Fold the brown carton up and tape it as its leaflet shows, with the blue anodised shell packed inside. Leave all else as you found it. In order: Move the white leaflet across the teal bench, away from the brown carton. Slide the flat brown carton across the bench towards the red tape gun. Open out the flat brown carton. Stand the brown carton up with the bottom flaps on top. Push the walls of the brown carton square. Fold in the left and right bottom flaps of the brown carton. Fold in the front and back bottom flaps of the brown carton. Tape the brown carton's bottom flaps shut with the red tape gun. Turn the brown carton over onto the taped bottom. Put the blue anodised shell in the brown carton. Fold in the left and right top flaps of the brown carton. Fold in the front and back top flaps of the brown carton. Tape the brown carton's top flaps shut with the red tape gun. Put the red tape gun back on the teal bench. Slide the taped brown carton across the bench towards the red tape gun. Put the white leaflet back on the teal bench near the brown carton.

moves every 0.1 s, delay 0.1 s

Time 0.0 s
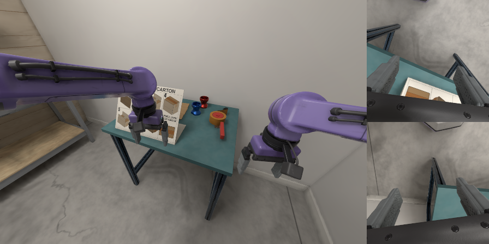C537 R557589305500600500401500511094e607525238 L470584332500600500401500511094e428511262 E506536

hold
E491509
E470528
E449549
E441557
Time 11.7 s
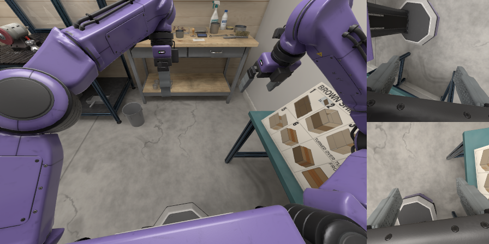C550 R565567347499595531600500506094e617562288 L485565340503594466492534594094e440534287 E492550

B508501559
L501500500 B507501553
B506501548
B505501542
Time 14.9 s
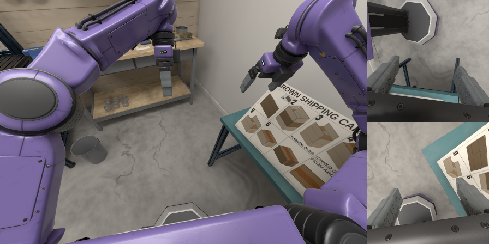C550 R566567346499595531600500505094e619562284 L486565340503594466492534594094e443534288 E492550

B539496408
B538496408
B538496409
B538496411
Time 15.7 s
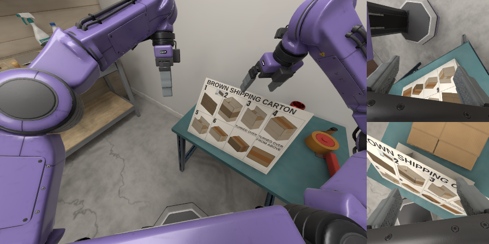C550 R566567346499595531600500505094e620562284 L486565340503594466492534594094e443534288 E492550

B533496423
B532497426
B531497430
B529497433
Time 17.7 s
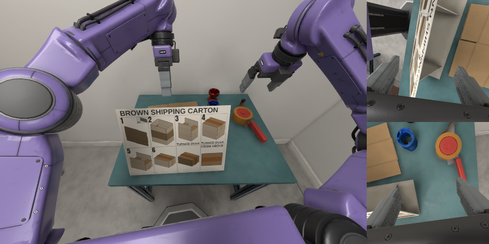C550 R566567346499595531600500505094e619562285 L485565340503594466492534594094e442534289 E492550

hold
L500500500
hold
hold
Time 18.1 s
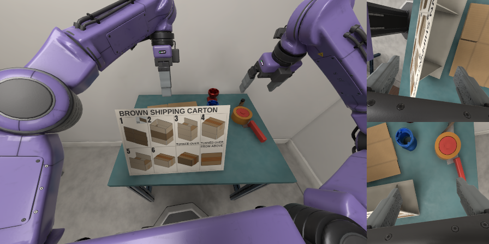C550 R566567346499595531600500505094e619562284 L486565340503594466492534594094e442534288 E492550

L507517492493501500460e504504502 B500500500
L514534484487503499460e504510506
L516546478485503499467e497512508
L513546477488502499500e487511508
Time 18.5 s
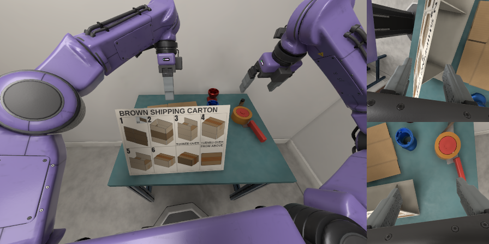C550 R566567346499595531600500505094e619562285 L488572337503591458494542590054e443535289 E492550

L507542477e478506505
L503538478e475505504
L501525485
hold
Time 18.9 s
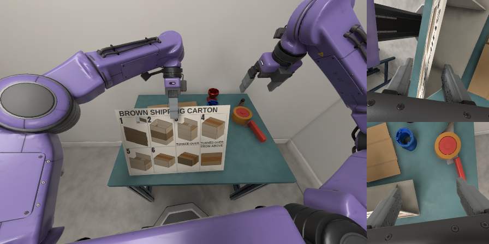C550 R566567346499595531600500505094e619562285 L491587328503587451495549587050e435539292 E492550

hold
L500500500
L499500500500500500460
L499500499500500500460
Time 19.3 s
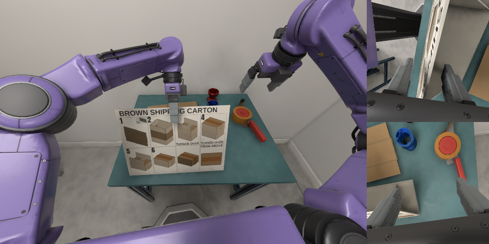C550 R566567346499595531600500505094e619562284 L491588328503587451495549587036e434539291 E492550

L499499500500500500464
L500500500
hold
hold
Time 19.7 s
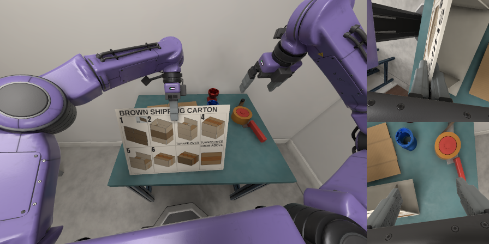C550 R566567346499595531600500505094e619562284 L491588328503587451495549587007e434539291 E492550

hold
hold
L496478500500499500500
L490457500500496500500
L480443503500488500500
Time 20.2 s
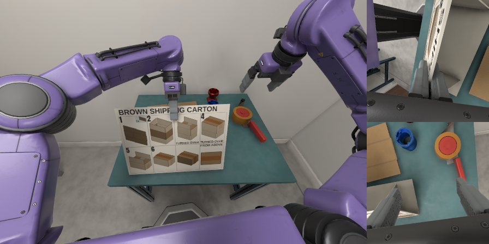C550 R566567346499595531600500505094e619562284 L490585328503587450494550587007e434538291 E492550

R498502500501500500482 L471447505501480500500
R489516510503499500500 L462456510501472500500
R479533521506498500500 L456465514500467500500
R472545530508498501500 L456477516499464500500e462491484
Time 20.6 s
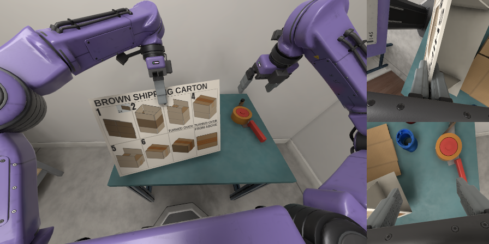C550 R564570348499595533600500505094e619563285 L480568330515587454473549583007e430530286 E492550

R470549532510498501500 L457487517499464500500e461495484
R470549532510498502500 L459494516500464500500
R470549531511497501500 L459497517500465500500
R470549531511497502500 L459498517500465500500
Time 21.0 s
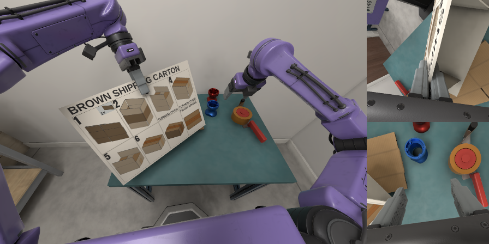C550 R554587359497591542600500507076e617571289 L465563336534587465440549563007e417527279 E492550

R469549531511497501500e488528513 L460499519499465500500
R468549530510497501500e486529514 L462499519499465500500
R466547529510497501500e482528516 L464499519500465500500
R463545527508498501500e478525518 L466499518500464500500
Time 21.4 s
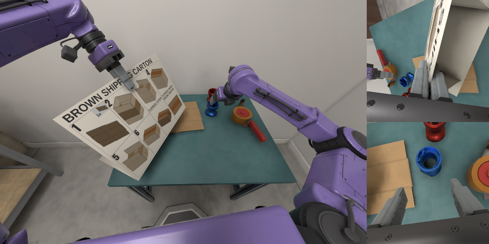C550 R543604370495585552599499511076e613579294 L452563343546587482419549532007e407526273 E492550

R459543525e472524521 L466498518500464499500
R454541522 L466498518500464499500
R452540521 L467499517500467500500
R450539520 L477500512499477500500
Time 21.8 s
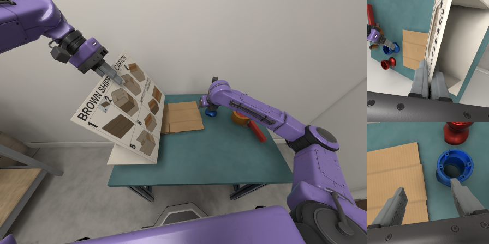C550 R529619379494583556599499512076e603588302 L440563350549587504413549494007e401524266 E492550

R452538518e458518519
R459537515e463518514
R469535511e471517508 L500499500
R482532507e482514503
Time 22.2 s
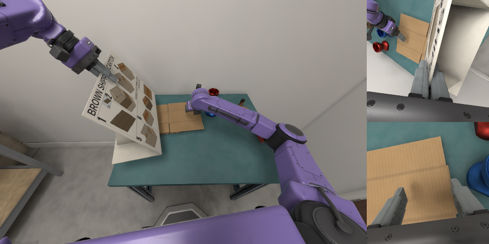C550 R513632385494583556599499512076e589593309 L436563352548587511415549480007e400523263 E492550

R492527503e492511499 L500498499501500499500
R498518500
hold
hold
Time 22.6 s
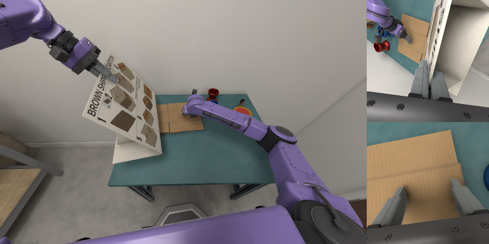C550 R510639387493582557599501512076e584597310 L436563352548587511415550481007e399523263 E492550

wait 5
L500500502
hold
hold
hold
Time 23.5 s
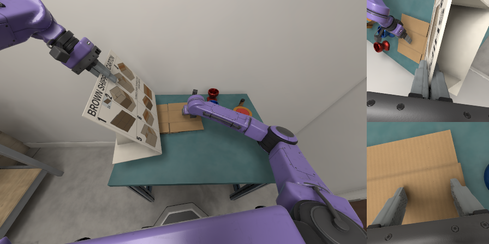C550 R510639387492581558599502511075e585597310 L436563352548587511415549481007e399523263 E492550

R501509491496499497500
R502510483493500497500
R503510473490500497500
R505510467489501497500e507501497
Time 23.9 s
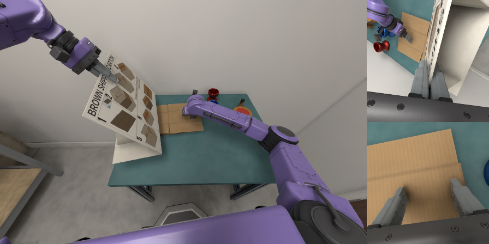C550 R510639384493583555599502511076e585597310 L436563352548587511415549481007e399523263 E492550

R505510462487501496500e506501497
R506511459486501496500e506501497 L499499502500498500500
R505511456485501496500e506498498 L494499510500487500500
R507511454485501496500e507497498 L487499518500475500500
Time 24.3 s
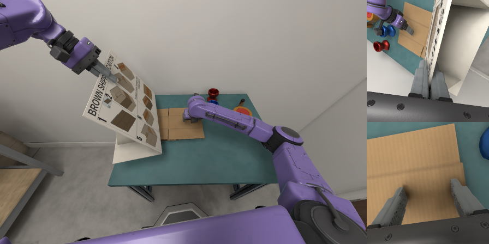C550 R511640372494590544600502509076e588596309 L435563352548587512415549480007e399523263 E492550

R510511452484501496500e510498496 L483499524500466499500
R515511453484501495500e512496495 L482499526500464499500
R524511456485501496500e519496491 L486499528500463499500
R532510462486501496500e525495487 L490499530500463500500
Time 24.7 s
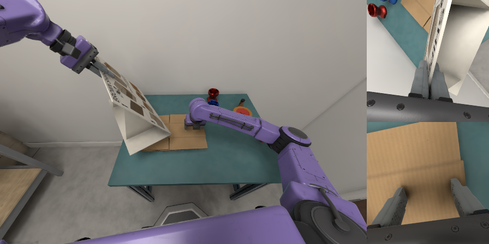C550 R514640357496596529600503506076e592595307 L430563360540587529430550449007e402521261 E492550

R540510472489501496500e529495483 L498499534500463500500
R544510480492501496500e529495481 L505498536500463500500
R546509489495501496500e529495479 L511498536500463499500
R547509494497501496500e527496478 L516498536501464500500
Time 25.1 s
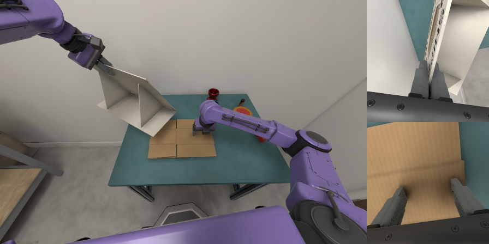C550 R526641347496598519600503504077e602593302 L429563372523587543460549423007e412516264 E492550

R544509497497502496500 L527498539501470500500
R541509498 L539499542501477500500
R536509499 L550500543501483500500
R532506499499501496460 L556502542501486500500
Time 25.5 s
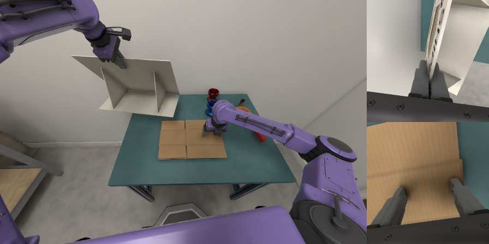C550 R539641346496599516600503502077e612591294 L438563385506587548489549413007e429518273 E492550

R526489500499501496460 L560507536501489500500
R520471501499503496460 L562513530501492500500
R514465503500513499461e504486499 L558523522
R511471502500524501500e504489498 L549532515
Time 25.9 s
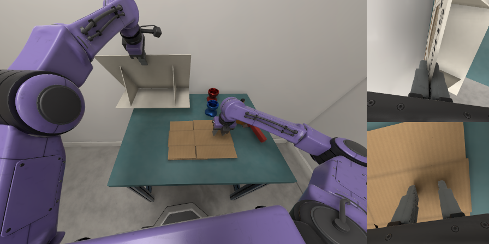C550 R547634345499599516600501497005e616585289 L460567397499587549501549413007e446536288 E492550

R513482501500533503500e504492496 L531541508
R515488502500536504500e506491494 L516546503501500499500
R518490503500537504500e506494493 L504544500
R519491503501537504500e507492492 L500536498
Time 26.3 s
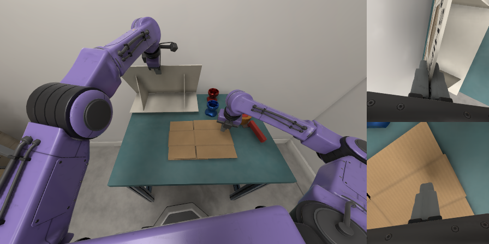C550 R551629346501599516593505462000e617583288 L469580399500587550502550413007e451540290 E492550

R519490503501537504500e506494492 L499521498
R519491503501536504500
R518491503500536505500 L500502499
R519492504500536505500 L499501500500500500540
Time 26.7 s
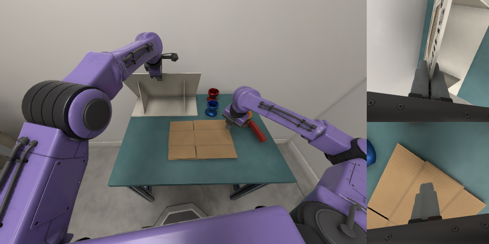C550 R558626348503599516567510426000e620581285 L469588399499587550501550413007e452538290 E492550

R518492504500536505500 L499501500500500500540
R518491504500536504500 L499501500500500500540
R518491503500536504500 L500500499499500499511
R517491503501535504500
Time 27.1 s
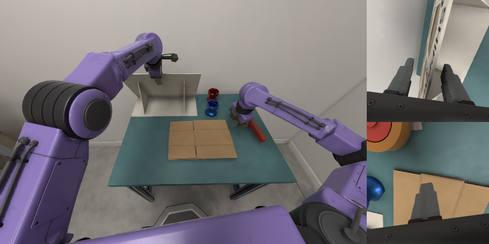C550 R564623349504599515529513405000e621578282 L468588399499587550501550413051e452538290 E492550

R512495502501525503500 L500500500
R506497501 L500500500500500500500
hold
hold
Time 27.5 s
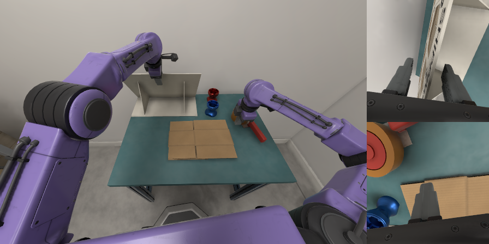C550 R568621350504599514501514401000e623577281 L468588399499587549501549413051e451539290 E492550

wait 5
L500500499
hold
hold
hold
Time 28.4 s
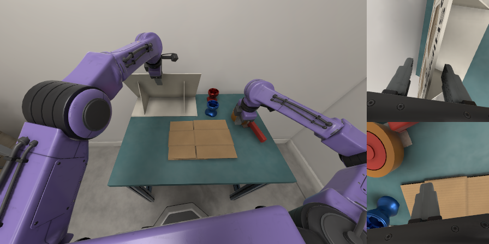C550 R568621350504599514502514401000e623577281 L469588399499587549501549413051e452538290 E492550

L500481489
L500464478500502501500
L499457470501511504500
R500499498500500500500 L498467466502522507500e483458467
L497483468503534511500e473463470
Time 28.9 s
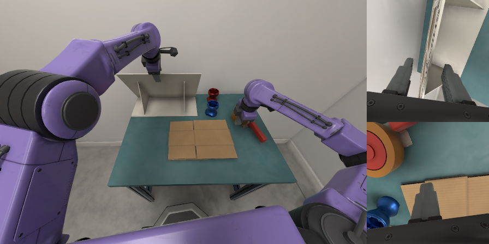C550 R568621350504599514502514401000e622577281 L468577392500586550494550414051e450526281 E492550

L496497470503543514500
L496508472502548516500
L496514472501549517460
L496520472501549517460
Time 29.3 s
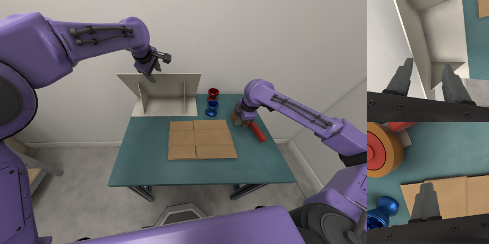C550 R568621350504599514502514401000e623577281 L467576383510585551452549427051e441518274 E492550

L495524473500549517460
L495528473500549517500
L494531474500548517500
L494533474500548518500e466514506
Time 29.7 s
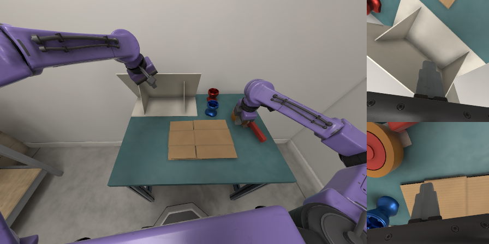C550 R568621350504599514502514401000e623577281 L466583374520588543412535469000e427518272 E492550

R499500501 L493535474500548518500
R493500507500498500500 L493535475499548519500
R486500513500497500500 L492536475499548519500
R481500517500495500500e485506522 L491537476499548519500
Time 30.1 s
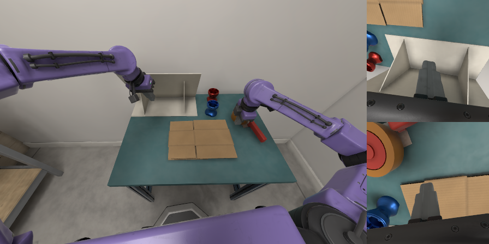C550 R568621350504599514502514401000e622577281 L463595365522592531404514525000e416523274 E492550

R480500518500495500500 L490538476499548519500
R479500518500495500500 L490538476500548518500
R479500518500495500500 L491538476500548519500e490515508
R479500518500495500500 L491538477500548519500e491515509
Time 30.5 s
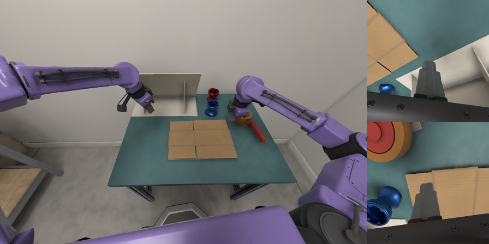C550 R561621356503599514508513401000e617578289 L460608356515597520433495574000e411528277 E492550

R481500518501495500500 L491536479499545518500
R487500513 L493525486499532512500
hold
R498499501 L499502497500504502500
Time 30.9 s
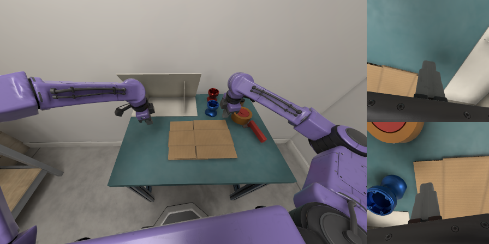C550 R555621362503599514513514402000e612579295 L457621349503599514482486597000e408532280 E492550

R499499499500500500500
hold
R500500500
L500501501500500500500 B499500499
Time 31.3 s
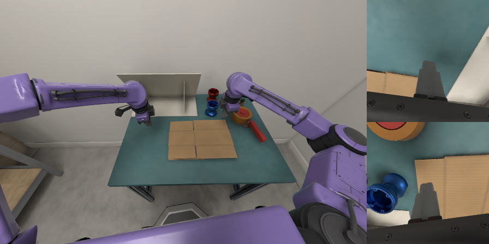C550 R554621363503599514514514402000e611579296 L457621348502599514486486598000e408533280 E492550

L500500500 B490500494
B475500484
B460501473
R502496494 L502496495 B452502466
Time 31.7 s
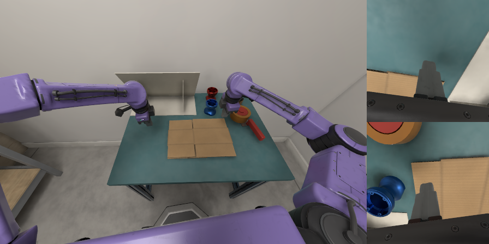C551 R554622362503599513514513402000e612579294 L457622348502599514486487598000e409532278 E492550

B453502467
B464501477
B481500489
R497503505
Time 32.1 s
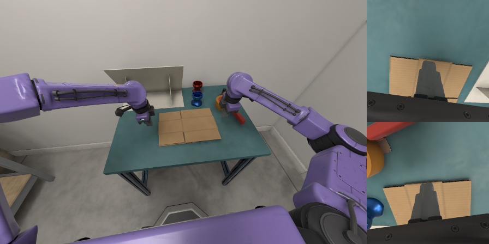C550 R554620363502599515514514402000e610579298 L457621349502599515486485598000e408533282 E492550

hold
hold
hold
R500498498 L500498498
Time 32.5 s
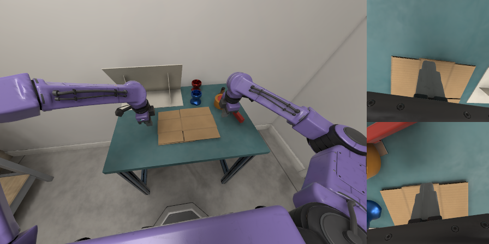C550 R554621362503599514514513402000e611579295 L457622348502599514486486598000e409532279 E492550

hold
hold
hold
hold
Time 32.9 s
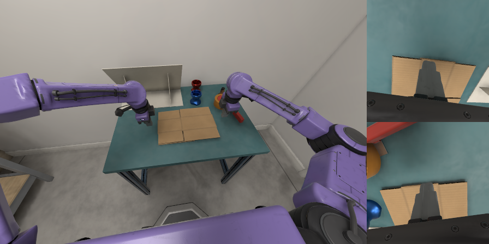C550 R554621363503599514514514402000e611579296 L457621348502599514486486598000e409533280 E492550

R499513507 L499512508
R497526516 L498526517
R496538523 L497537525
R496539525 L497539526
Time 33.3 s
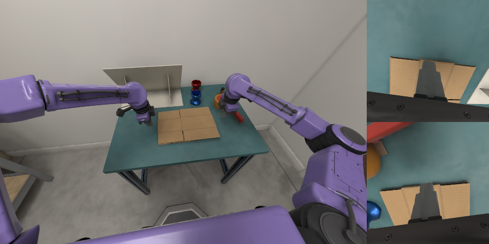C550 R554624365503599514514514402000e610580298 L456625351502599514486486598000e409535283 E492550

R497536519e488516508 L498535522
R498531513e491515505 L499531515
R499527507e495515501 L499526509
R499522504 L501522504
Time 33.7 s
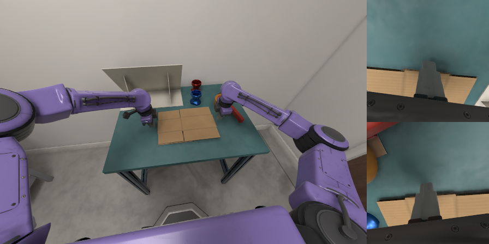C550 R553637372503599514514513402000e605585300 L456637358502599514486487598000e413543289 E492550

R494514500 L505514502
R489506498 L510507501
R487501498 L512502501
R488501498 L513501501
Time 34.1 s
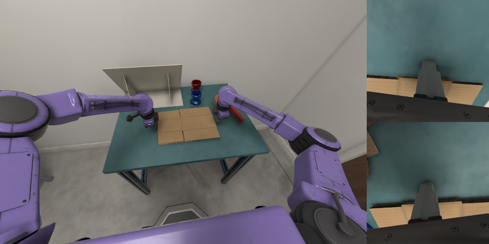C550 R550643373503599514514514402000e603588301 L458643360502599514486486598000e416547292 E492550

R490501499 L511501502
R488500498 L512500502
R487498498 L513501502
R486496498
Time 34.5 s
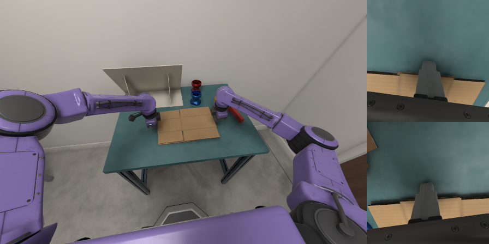C550 R550643373505599515513514402000e603588302 L458643360500599514486486598000e418547293 E492550

R486490498
R485485497 L512501500
R484478497 L510501500
R483472497e496494504 L508501500
